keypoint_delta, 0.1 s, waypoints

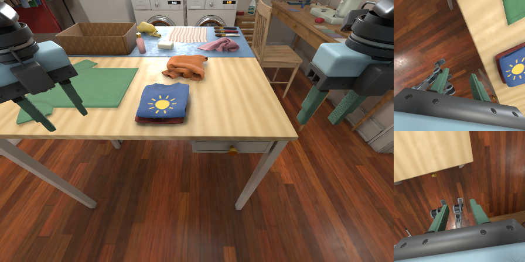R 230 203 217, 1 100 0, 100 -1 -2, 50. L -261 215 232, 0 100 -1, 66 1 75, 50. Base. Camera 1173, 0 74 67, 100 0 0

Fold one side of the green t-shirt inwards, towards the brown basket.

R499500500 L500500501500500498500500498 B524547500
